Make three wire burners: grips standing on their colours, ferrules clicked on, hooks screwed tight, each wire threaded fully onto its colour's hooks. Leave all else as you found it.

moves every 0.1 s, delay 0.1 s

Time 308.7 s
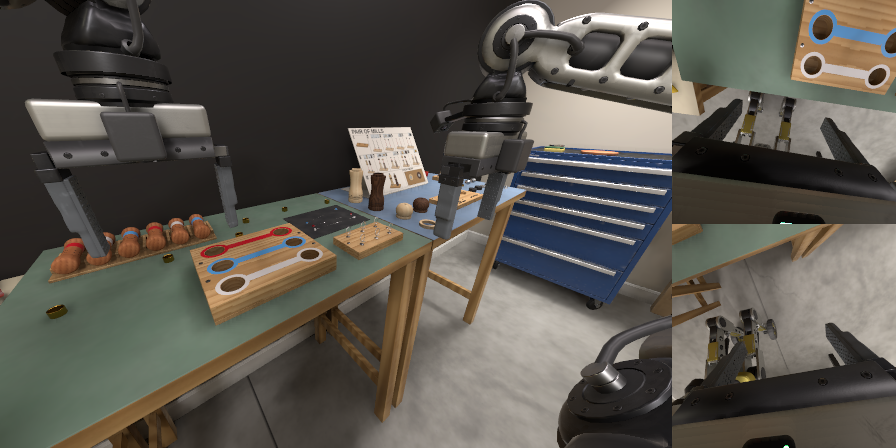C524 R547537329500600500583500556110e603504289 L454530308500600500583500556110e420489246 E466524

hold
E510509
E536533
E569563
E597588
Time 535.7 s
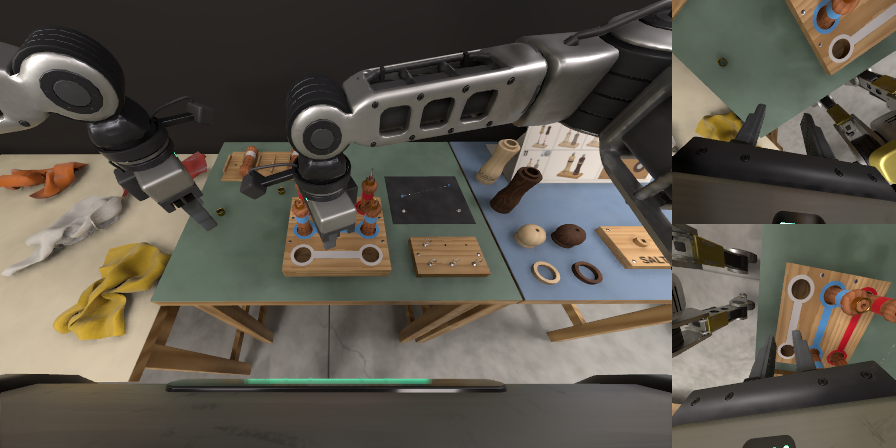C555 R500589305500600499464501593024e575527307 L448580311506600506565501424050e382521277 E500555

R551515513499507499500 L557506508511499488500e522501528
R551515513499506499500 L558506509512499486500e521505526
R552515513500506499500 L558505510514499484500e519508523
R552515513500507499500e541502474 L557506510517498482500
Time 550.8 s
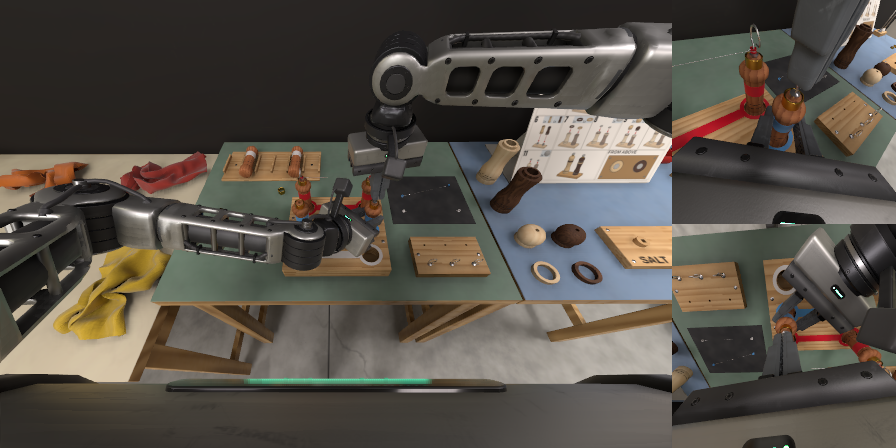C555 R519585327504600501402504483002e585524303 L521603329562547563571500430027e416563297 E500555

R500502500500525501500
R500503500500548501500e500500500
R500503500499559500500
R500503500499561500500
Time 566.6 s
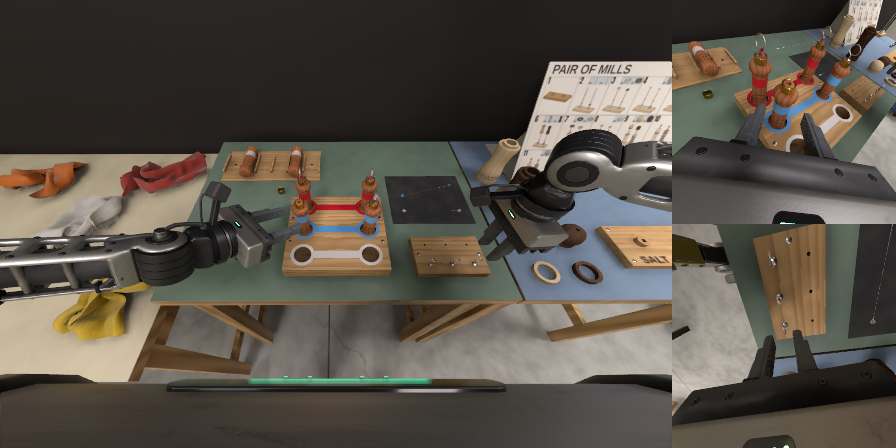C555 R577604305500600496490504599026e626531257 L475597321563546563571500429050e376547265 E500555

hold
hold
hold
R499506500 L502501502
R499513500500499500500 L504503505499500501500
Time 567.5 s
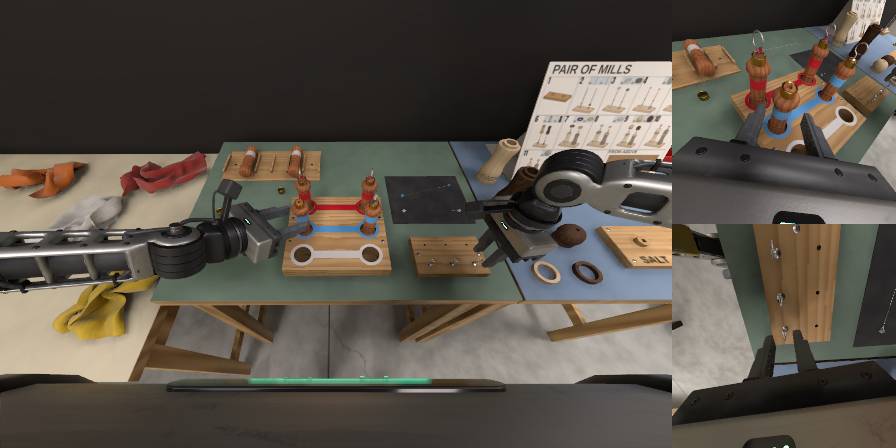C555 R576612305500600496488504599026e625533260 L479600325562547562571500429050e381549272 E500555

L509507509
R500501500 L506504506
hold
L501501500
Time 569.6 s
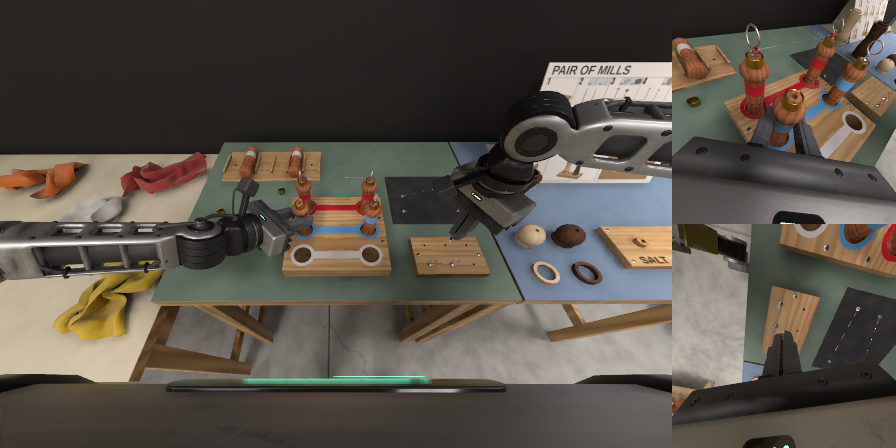C555 R552592311502600497448504586002e614527280 L482603329563547562570500429027e383551275 E500555

R450480511500476501500
R450481511500476501500
R450480511500476500500
R450483511500476500500
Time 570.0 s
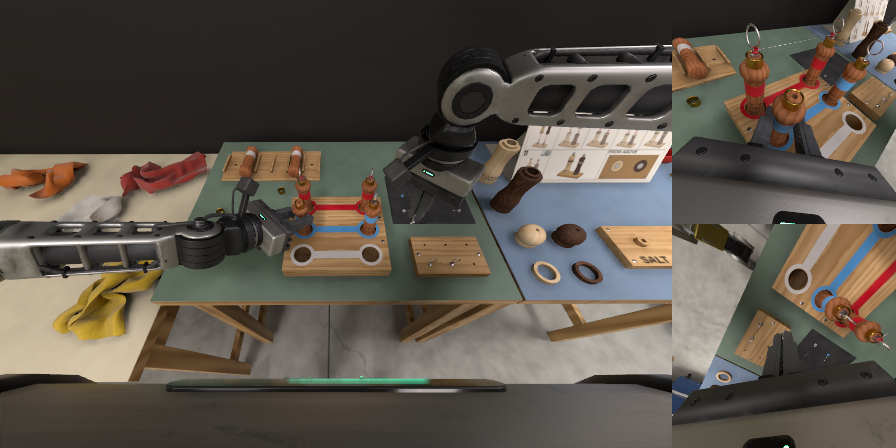C555 R531583315503600497421504562002e598522296 L482603329563547562570500429027e383551275 E500555

R449487511500476501500e454492526
R448492511500475501500e451495523
R447496512500474501500e451497519
R447500512500474500500
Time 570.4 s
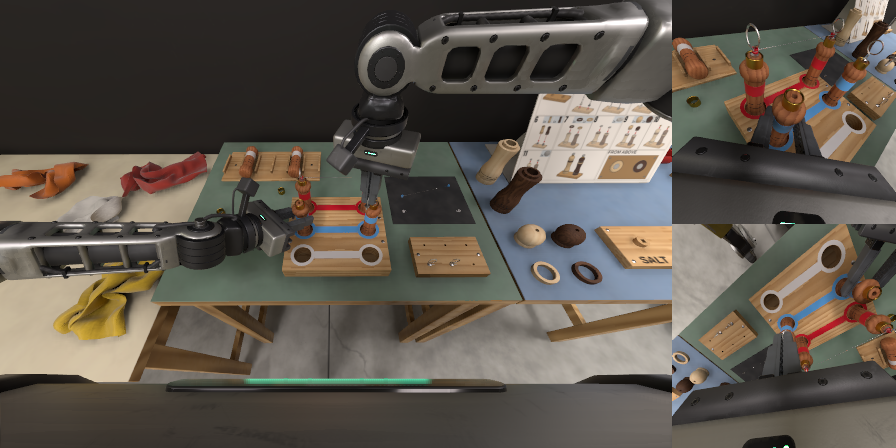C555 R508579320504600498404504528002e577520306 L482603329563547562570500429027e383551275 E500555

R447500512501475500500
R449501511501476501500
R454501510500478501500
R465501509500483501500
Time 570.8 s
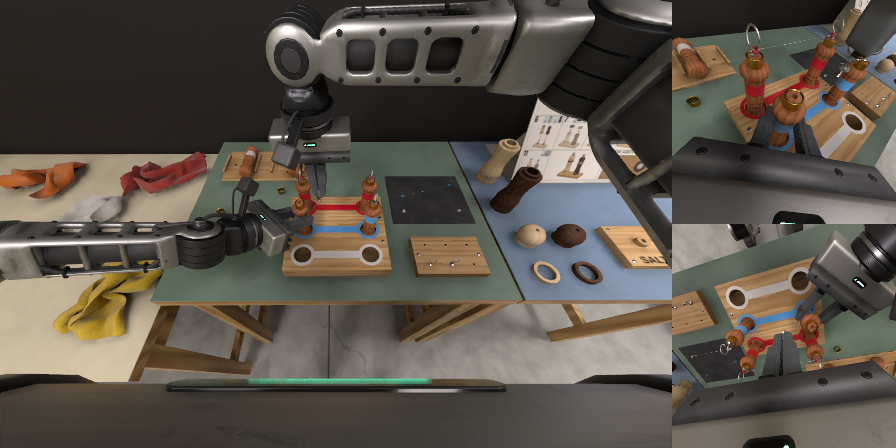C555 R487579325504600499400504493002e555522310 L482603329563547562570500429027e383551275 E500555

R477500506501489501500
R490500503501494501500
R497500501
hold
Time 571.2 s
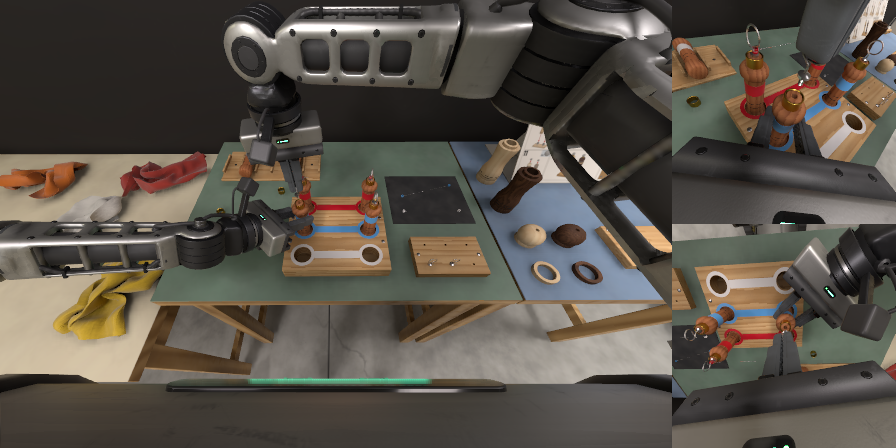C555 R480579326503600500402503482002e549522310 L482603329563547562570500429027e383551275 E500555

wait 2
R501503501500501500500
R501506501
R501509502e500500500
R501510501e500500500
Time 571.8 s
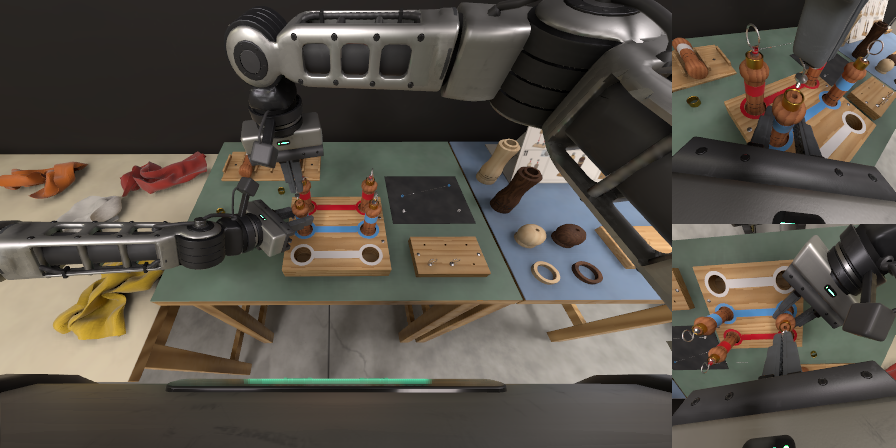C555 R480581327503600500402503483002e549523310 L482603329563547562570500429027e383551275 E500555

R500509501e499502500
R500508500e497505501
R500507501
R500505501
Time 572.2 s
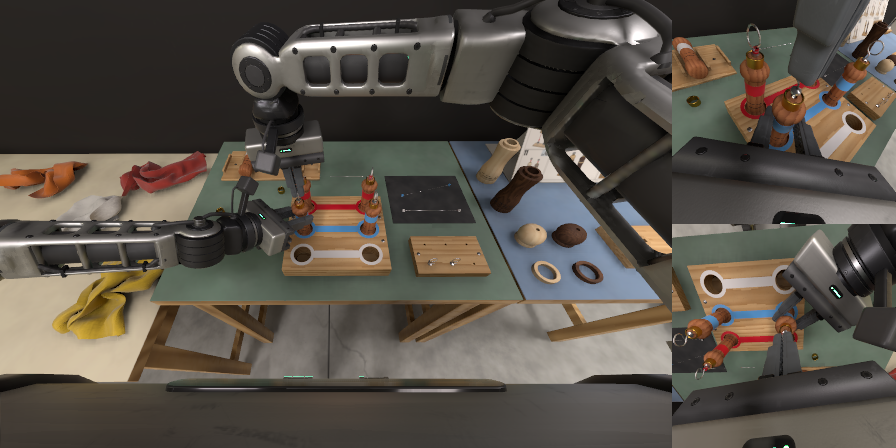C555 R481585327504600500402504483002e549524310 L482603329563547562570499429027e383551275 E500555

R500503501501501500500
hold
hold
R500503501501525500500
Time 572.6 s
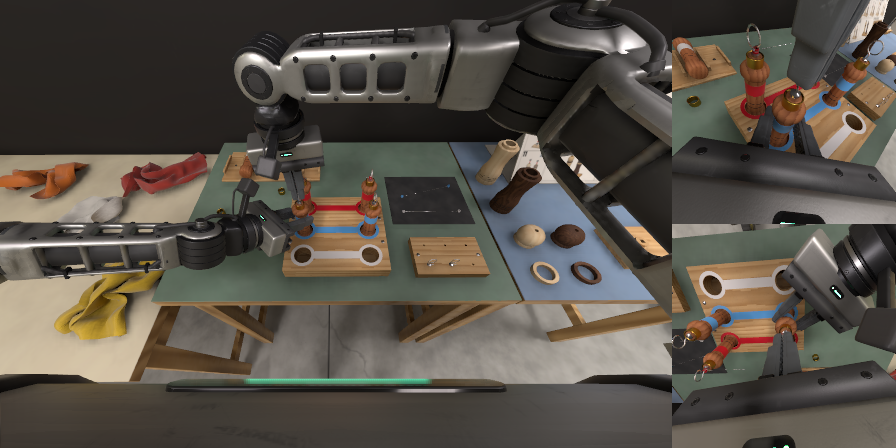C555 R480585327504600500401504483002e549525310 L482603329563547562570499429027e383551275 E500555

R500503501501550500500
R500503501500560500500e499500500
R500503501500561500500
R500503500501562499500
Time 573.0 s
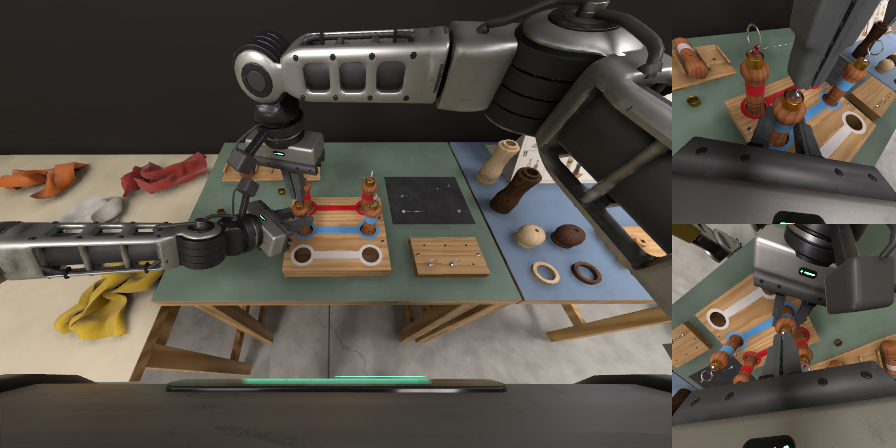C555 R480585327503600497413504549002e548524310 L482603329563547562570499429027e383551275 E500555

R500503500501562499500e502498500
R500503501501562499500
R501503501500562499500e502496500
R501503501500561500500
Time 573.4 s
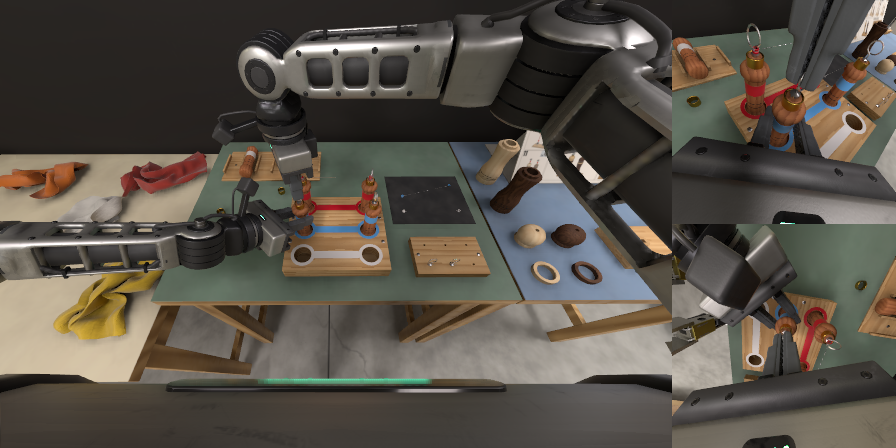C555 R480585327500600496484504599002e549523310 L482603329563547562570499429027e383551275 E500555

R501503500500561499500
R500503500500562499500e500496500
R500504501500562499500
R501503500500561499500e502493499
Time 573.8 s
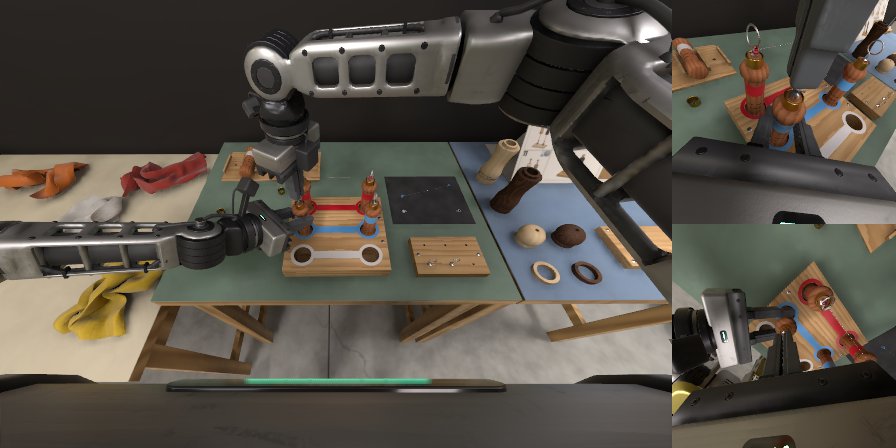C555 R480585327497600498567504574002e551522310 L482603329563547562570499429027e383551275 E500555

R501503500499557499525
R501502500499537499500
R500499500500510500500
R500497500501478500500
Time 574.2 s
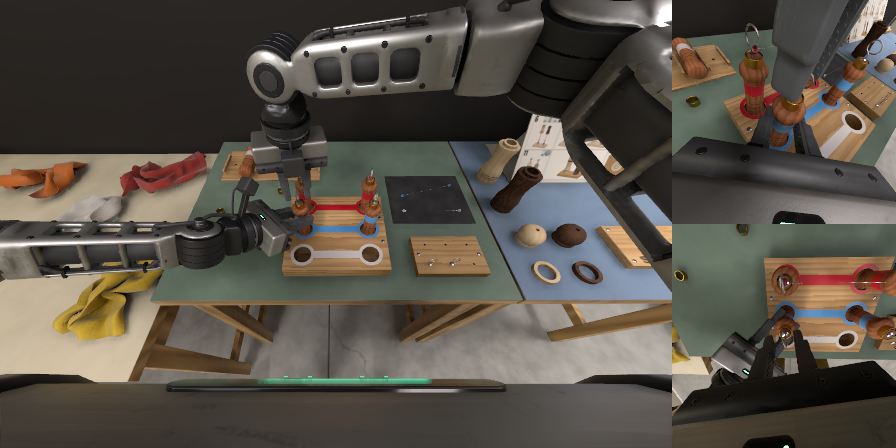C555 R480585327497600499598503518027e551520310 L482603329563547562570500429027e383551275 E500555

R500499500501453499500e498501500
R500500500500441498500
R501500500501439498500
R501500500501439499500e499503500
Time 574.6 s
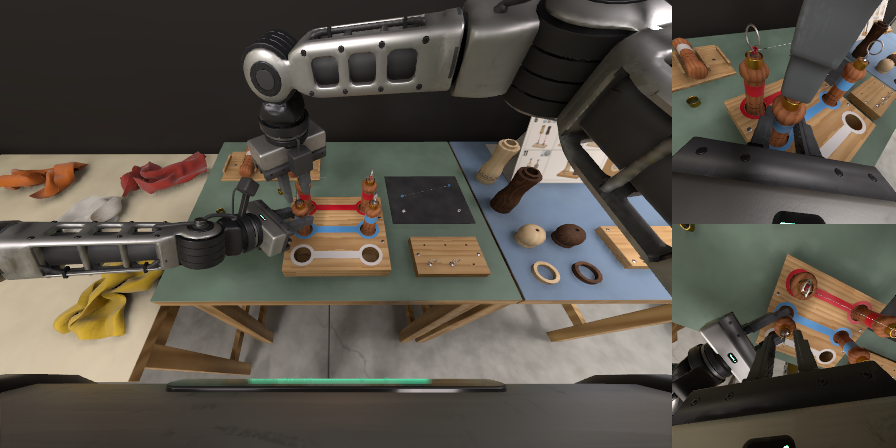C555 R480585327499600498565502576027e550522310 L482603329563547562570500429027e383551275 E500555

R500500500501439500500
R500500500501439500500
R500500500502439500500e502501500
R500500500502439501500
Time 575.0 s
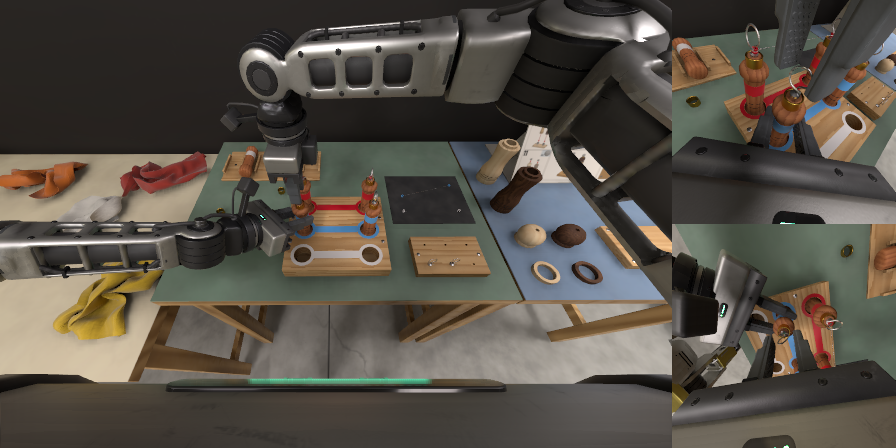C555 R480585327500600500482500598027e550523310 L482603329563547562570500429027e383551275 E500555

R500500501501439501500
R500501500501440501500e501503501
R499500500501440501500
R499500500501439501500
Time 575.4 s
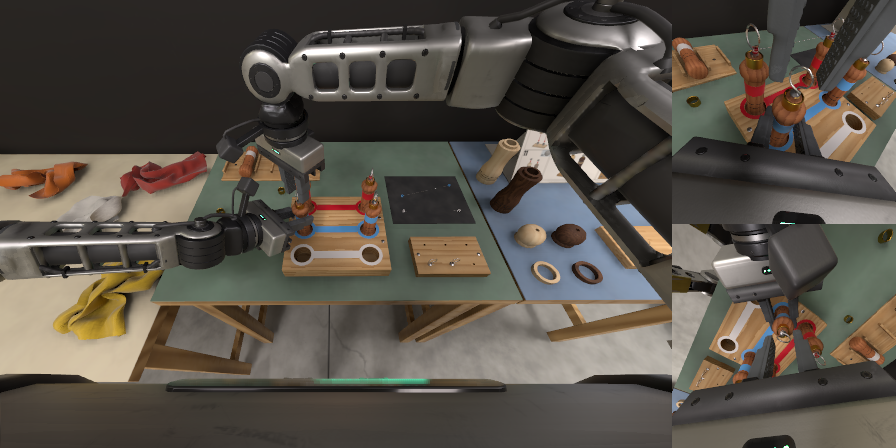C555 R480585327498600501412498547027e551525310 L482603329563547562570500429027e383551275 E500555

R500501500500443501474 L500500500
R500500500500464501500e502502500
hold
R500500500500498500500
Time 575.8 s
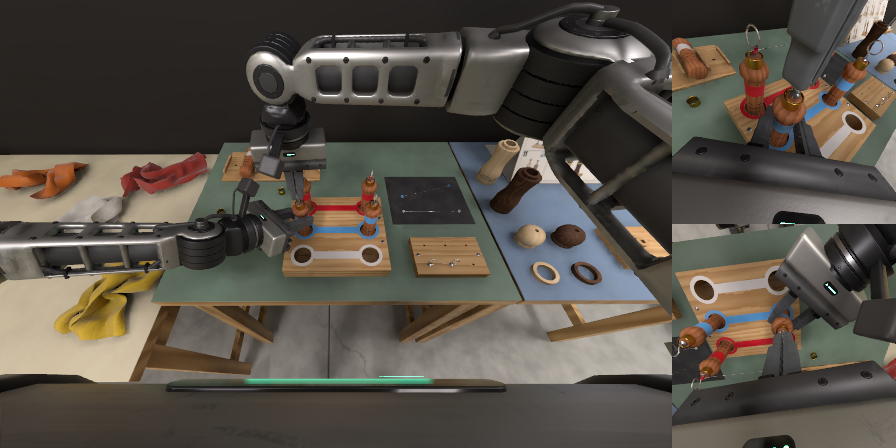C555 R480585327496600499401496484002e552526310 L482603329563547562570500429027e383551275 E500555

R500500500500504500500
R500502500500525500500
R500503500500547500500e499497500
R500503500500558500500
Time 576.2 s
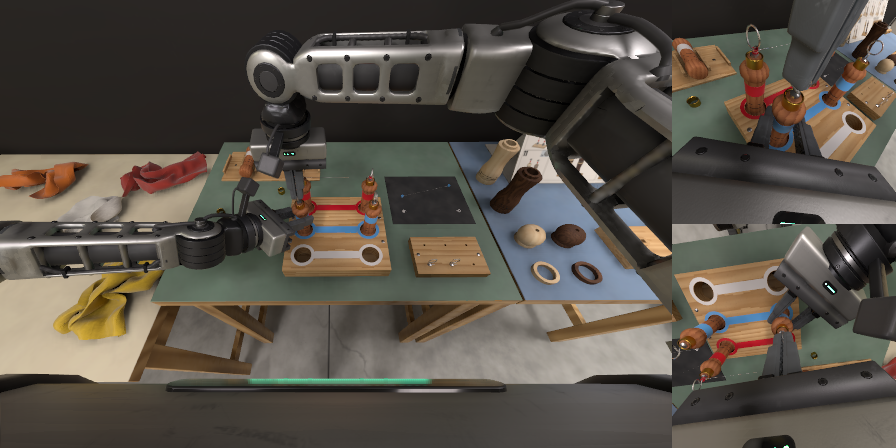C555 R480585327496600500400496508002e552525310 L482603329563547562570500429027e383551275 E500555

R501503500500561500500
R501503500500561500500e496496500
R501503500500561499500
R500503500499561499500
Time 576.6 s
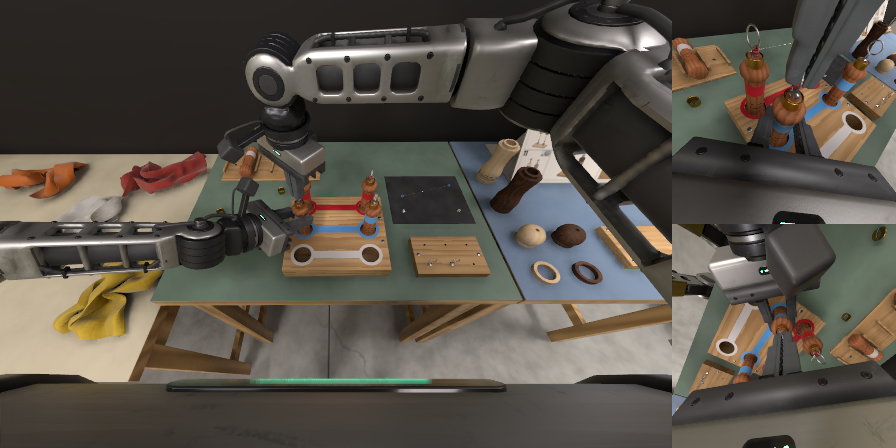C555 R480585327498600504443496582002e551523310 L482603329563547562570500429027e383551275 E500555

R501503500499562500500e496495499
R501503500500562500500
R501503499500561500500
R500503500500561500500
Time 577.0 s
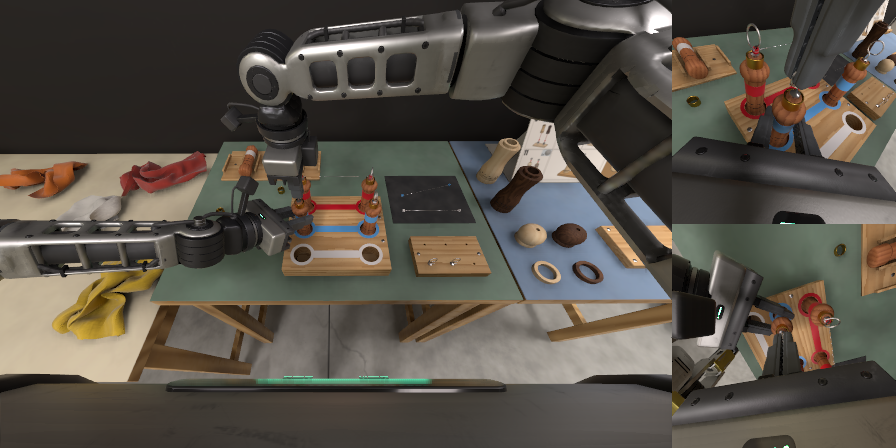C555 R480584327501600504529496596002e550521310 L482602329563547562570499429027e383551275 E500555

R500503500500561500500e494498500
R500503499500561500500
R500502500500557500525
R500501500500537500500e498497499
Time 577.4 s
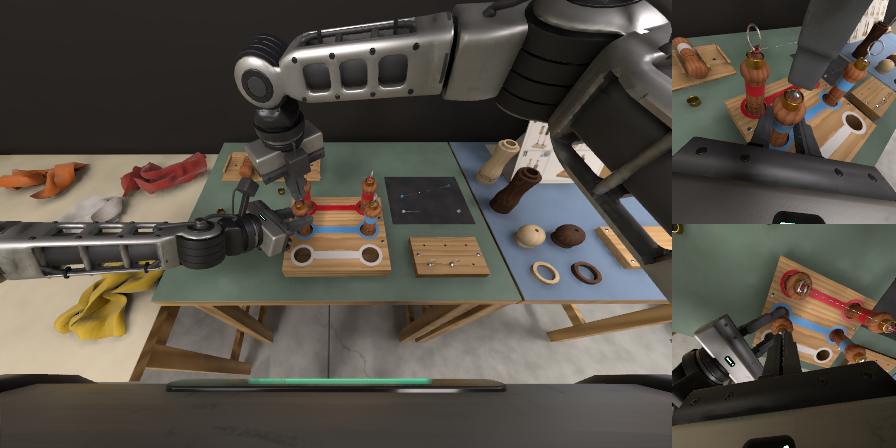C555 R480586327504600502588496547002e548521310 L482603329563547562570499429027e383551275 E500555

R500499500
hold
hold
hold
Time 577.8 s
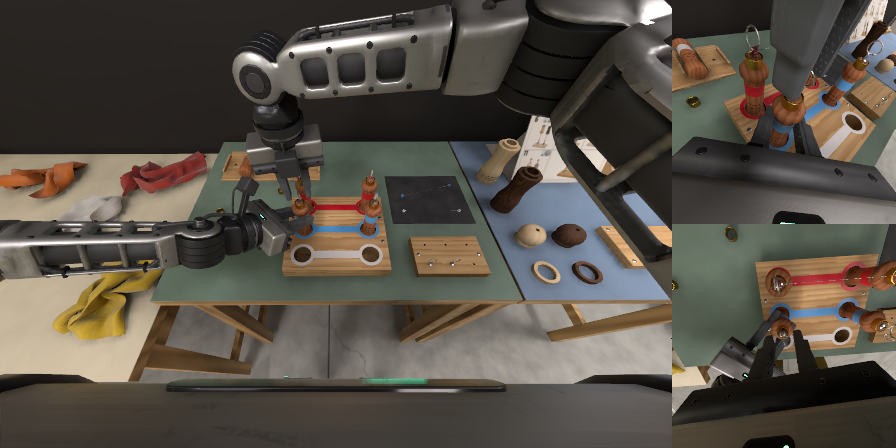C555 R480585327504600501598496517027e548520310 L482603329563547562570500429027e383551275 E500555

R500500500499475501500
R500500500499450501500
R500500500499440501500e504504501
R500500500499440501500
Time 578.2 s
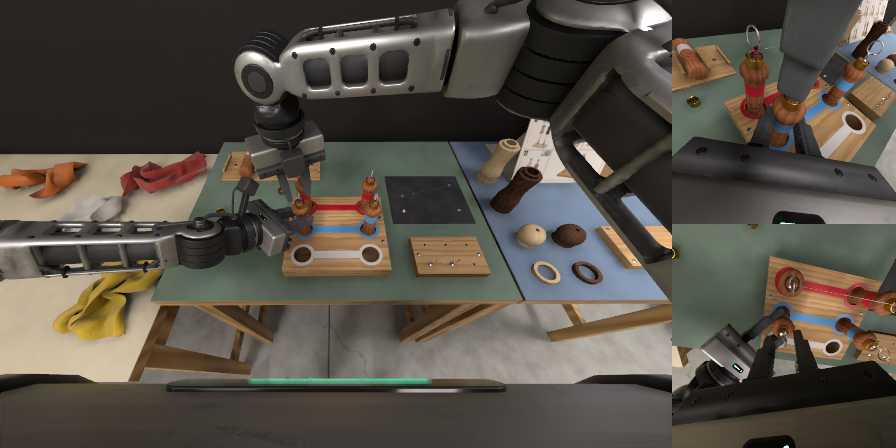C555 R480585327503600501586497550027e549521310 L482603329563547562570500429027e383551275 E500555

R499500500499439501500
R500501500499439500500e503503500
R500500500498439500500
R500499500498439500500
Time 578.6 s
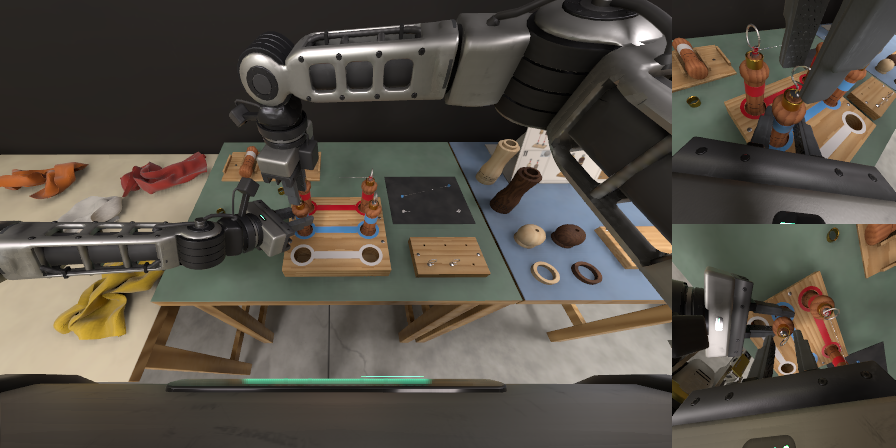C555 R480585327500600501504499600027e550523310 L482603329563547562570500429027e383551275 E500555

R500500499499439499500e498502500
R500501500499439499500
R500500500499439499500
R501500500499439499500e498501500
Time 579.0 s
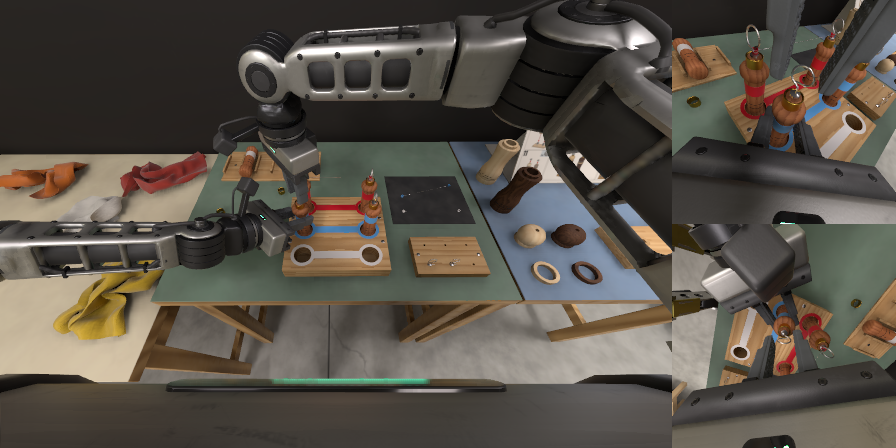C555 R480585327502600499424502565027e549525310 L482603329563547562570500429027e383551275 E500555

R500500500499439499500
R500500500500444499474
R500500500500464499500
hold
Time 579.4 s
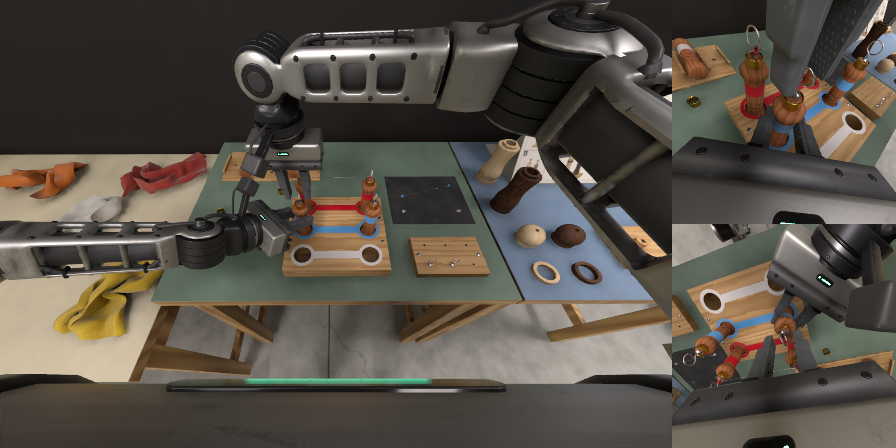C555 R481585327504600500401504488006e549526310 L482603329563547562570500429027e383551275 E500555

hold
R500500500500504500500
R500502500500525500500e499498500
R500503500500548500500
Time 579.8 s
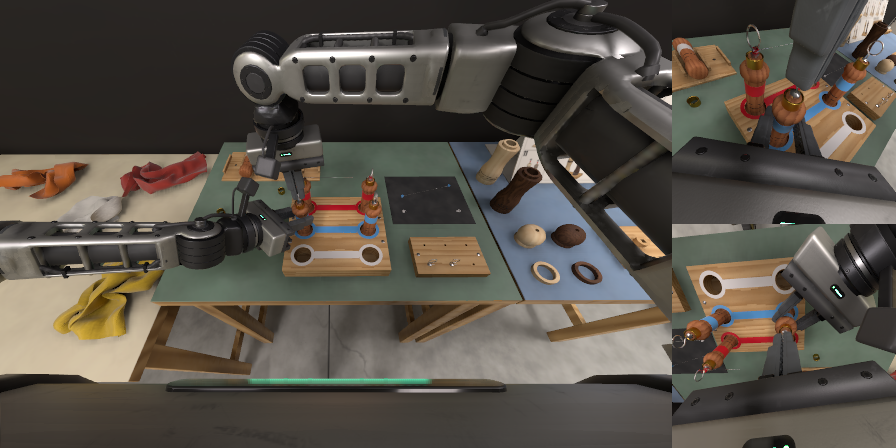C555 R481585327504600500401504485002e548526310 L482603329563547562570500429027e383551275 E500555

R500503500501559500500 L500499500501500500500
R500503499500561500500e501500500
R500503500500561500500
R500503500500561500500e502497500
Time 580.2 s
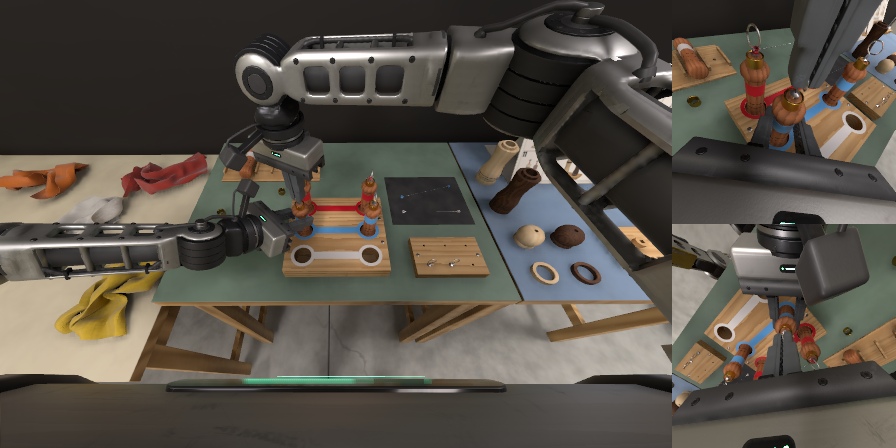C555 R480586327503600498419504559002e548525310 L482603329563547562570500429027e383551275 E500555

R500503500500561500500
R500503500500561500500
R500503501500561499500
R500503501500561499500e501496500
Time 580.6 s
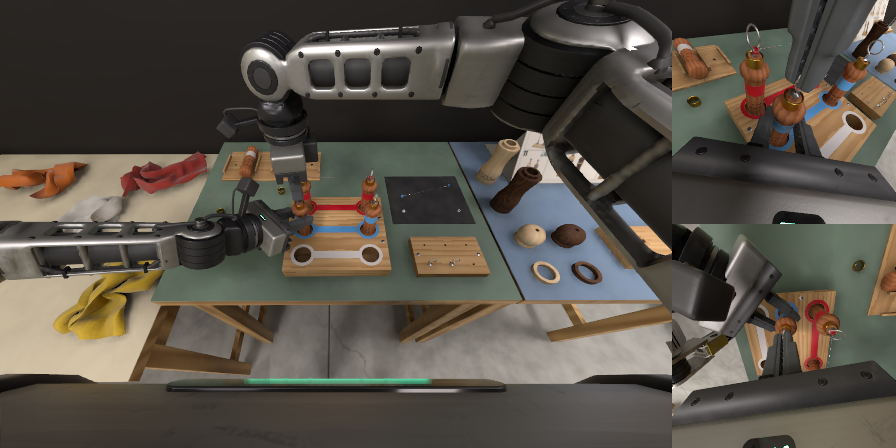C555 R480585326499600496507504600002e550524310 L482603329563547562570500429027e383551275 E500555

R500503501500562500500
R500503501500561500500
R500503501500561499500e503495499
R500502501500557499525
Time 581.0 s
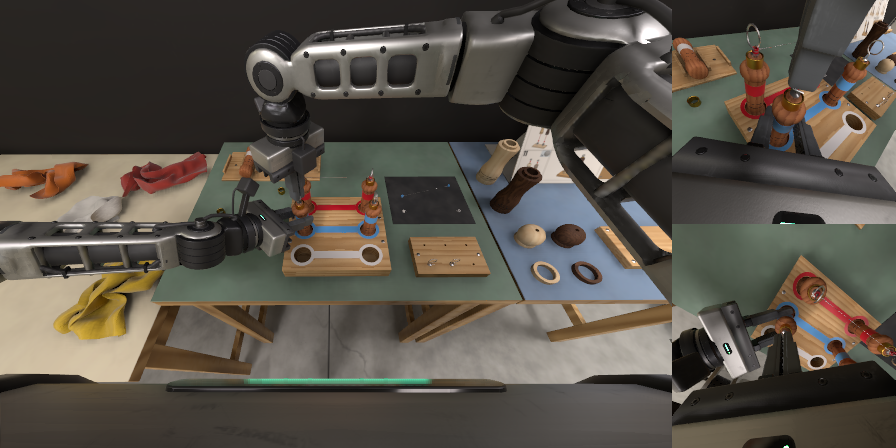C555 R480585327497600497582504557002e551522310 L482603329563547562570500429027e383551275 E500555

R500501500500536500500
R501499500500510500500
R501498500501478499500 L500501500
R500499500501452499500e497501500
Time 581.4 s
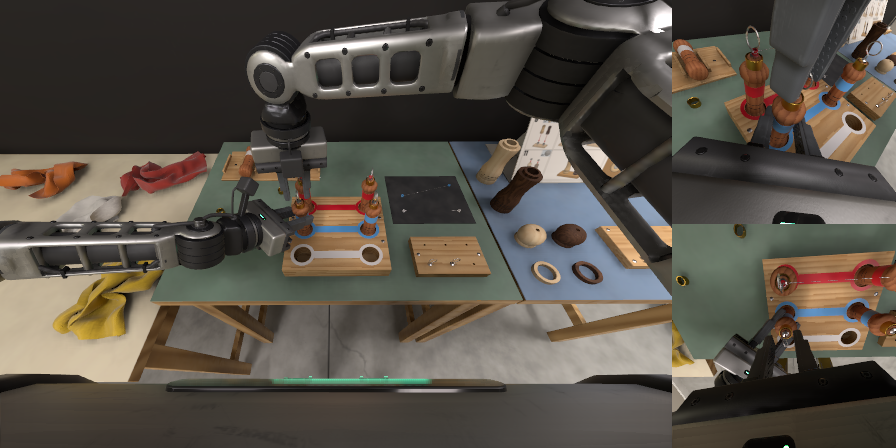C555 R480585327496600499598504519027e551521310 L482602329563547562570500429027e383551275 E500555

R500500500501441499500
R501500500501439499500
R501500500501439499500e498502500
R500501500501439499500
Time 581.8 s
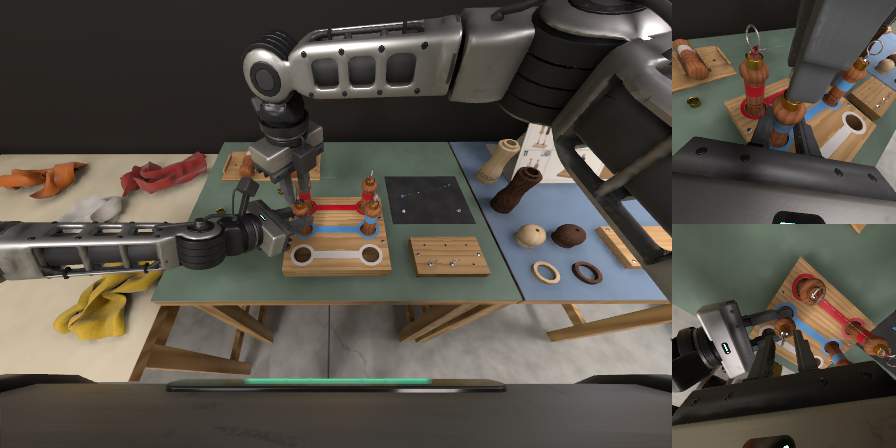C555 R480585327499600499547502588027e550523310 L482603329563547562570500429027e383551275 E500555

R500500500502439500500
R500500500502439500500e502501500
R500500501502439500500
R499500500501439500500
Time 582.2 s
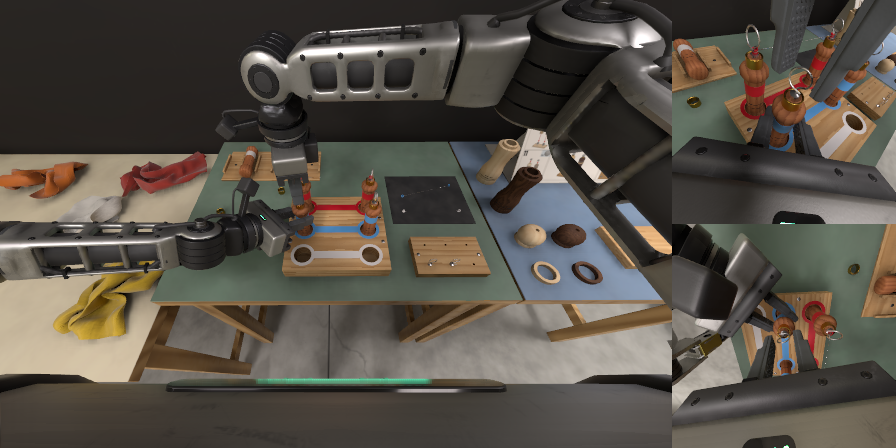C555 R480585327500600501460499592027e550524310 L482603329563547562570500429027e383551275 E500555

R500500500500440501500e504502500
R500500500501440501500
R500500500501439502500
R499500499500443502474
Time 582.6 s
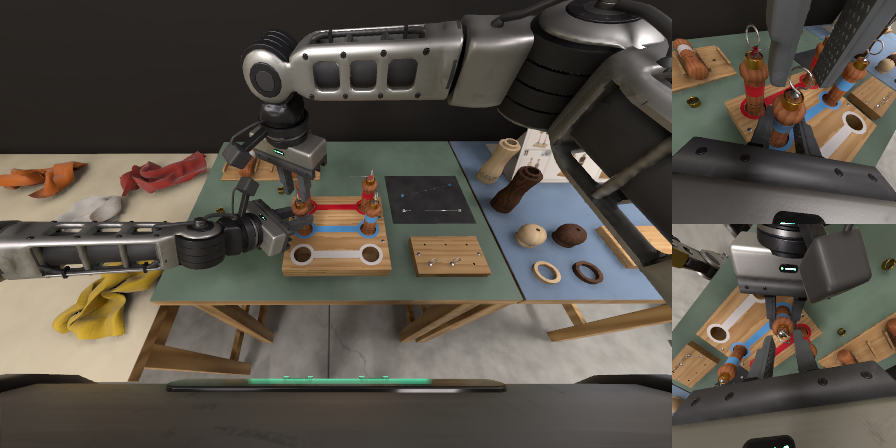C555 R480585327498600501404498526027e552525310 L482602329563547562570500429027e383551275 E500555

R500500500500464501500
R500500500500486500500
Re499496500
hold
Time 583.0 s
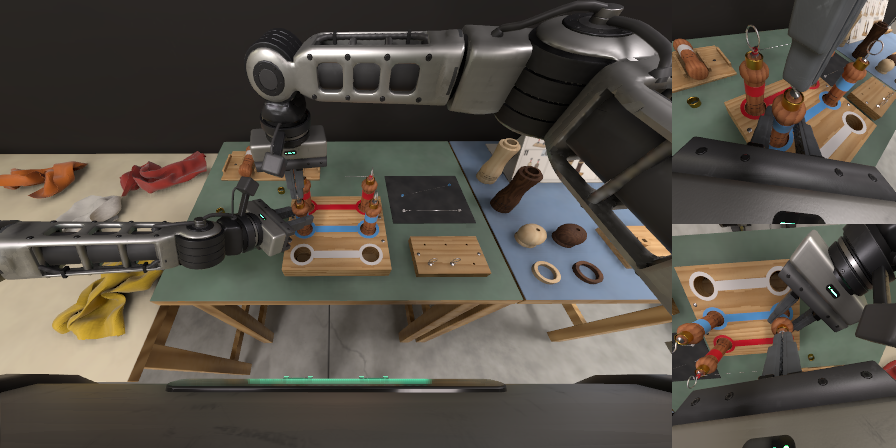C555 R480585327496600499402496483002e552526310 L482602329563547562570500429027e383551275 E500555

hold
hold
hold
R500501501500525500500
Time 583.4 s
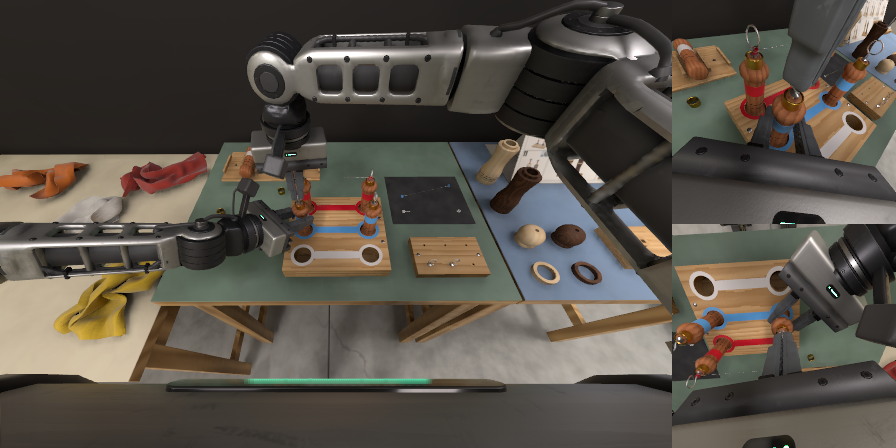C555 R480585327496600499402496483002e552526310 L482603329563547562570500429027e383551275 E500555

R500503501500550500500
R500503501500560500500e498496500
R501503501500561499500
R501503501500561499500
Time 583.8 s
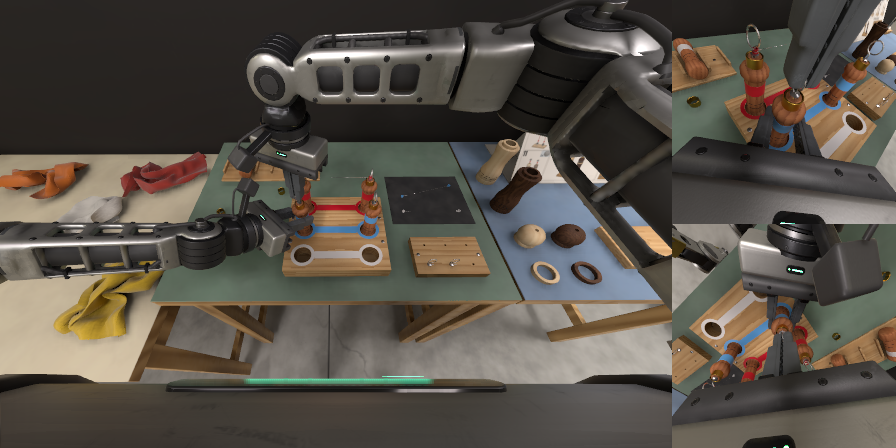C555 R480585327497600502419496559002e552524310 L482603329563547562570500429027e383551275 E500555

R501503500500561499500
R501503500500561500500e495496500
R501503500500561500500
R501503500500561499500
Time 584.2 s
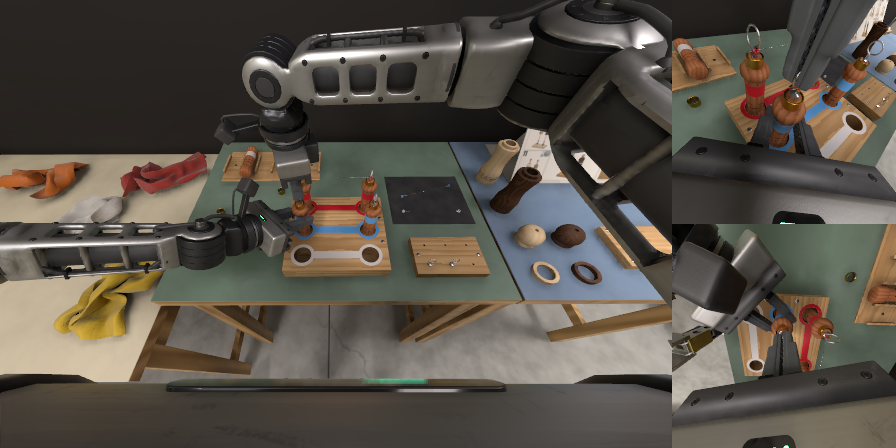C555 R480586327499600504484496599002e551524310 L482603329563547562571500429027e383552275 E500555

R501503500500562499500e494496499
R501503500500562500500
R501503499500561500500
R500503499499561500500e495500500
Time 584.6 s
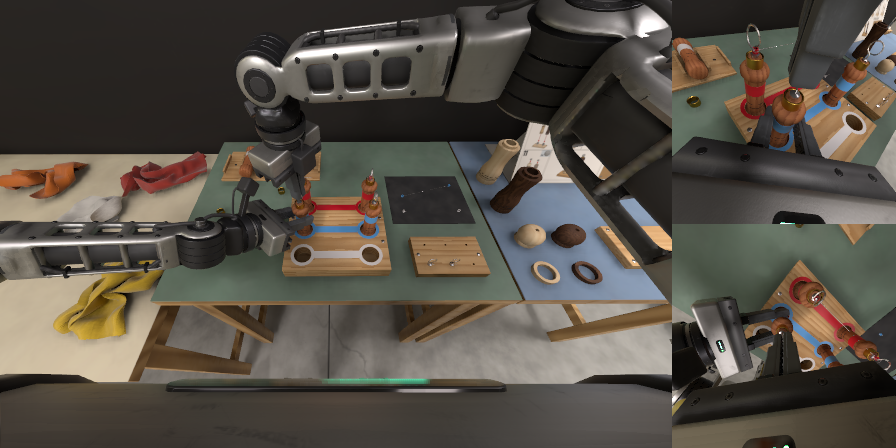C555 R480585327503600503575496566002e549522310 L482603329563547562570500429027e383551275 E500555

R500502499499557500525
R500501500500536500500
R500499500500509500500
R500498500499477500500
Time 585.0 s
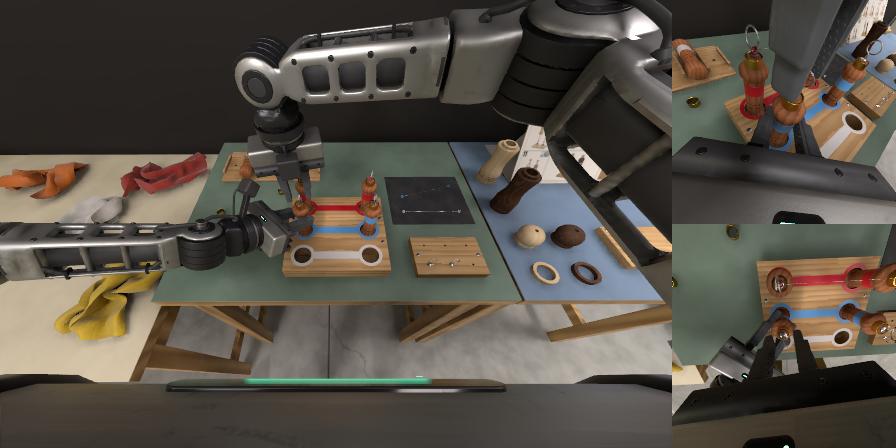C555 R481586327504600501598496518027e548522310 L482603329563547562570500429027e383552275 E500555

R500499500499453501500e503499500
R500500500499442502500
R500500500499439501500
R499500500499439501500
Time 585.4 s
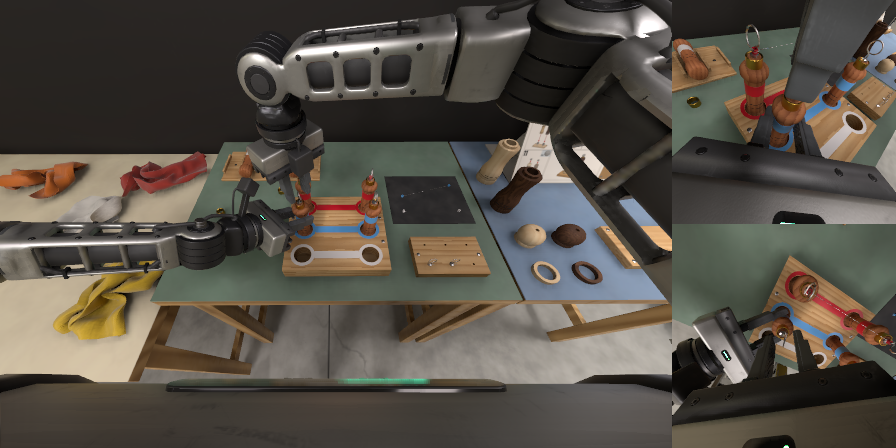C555 R480585327501600501557498582027e550523310 L482603329563547562570500429027e383551275 E500555

R499500500499439500500e502502500
R500500499498439500500
R500500499498439500500
R500500500499439500500e500502500
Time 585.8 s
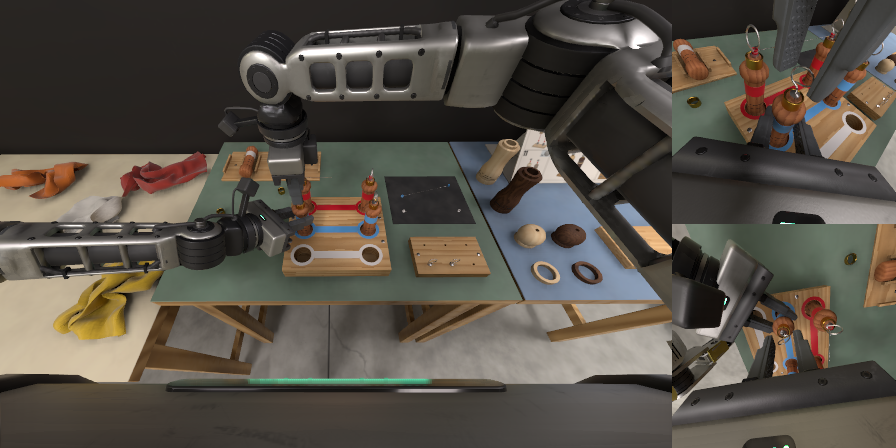C555 R480585327500600499471501596027e550525310 L482603329563547562570500429027e383551275 E500555

R501500500499439499500
R500500500499439499500
R500501500499439499500e496500500
R500500500500439499500
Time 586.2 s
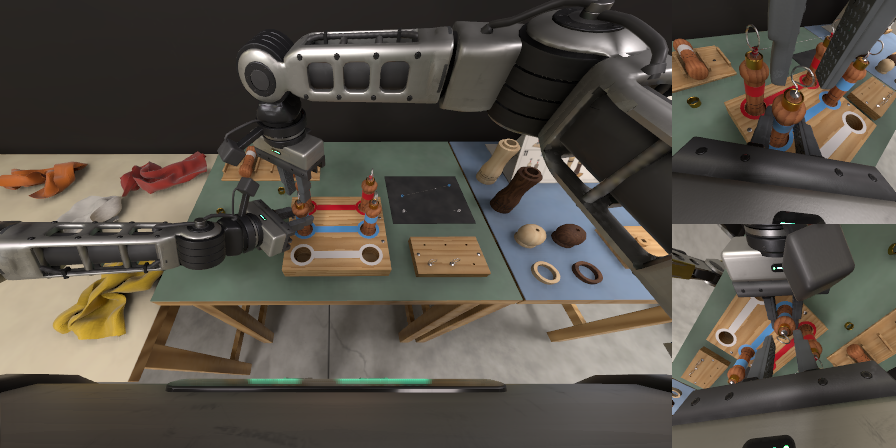C555 R480585327502600499412502547027e549525310 L482603329563547562570500429027e383551275 E500555

R500499500500443499474
R500500500500464499500
hold
R500500500500498500500
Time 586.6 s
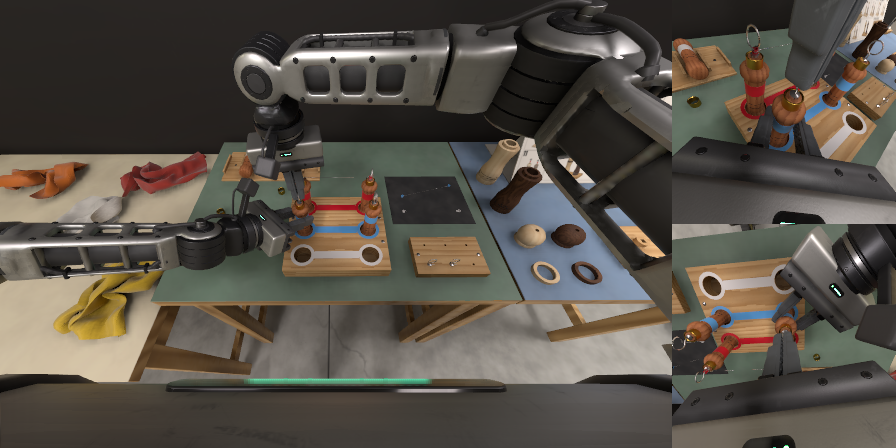C555 R480585327504600500402504483002e548526310 L482603329563547562570500429027e383551275 E500555

R500500500500504500500
R500502500500525500500
R500503500500548500500e499500500
R500503500500559500500
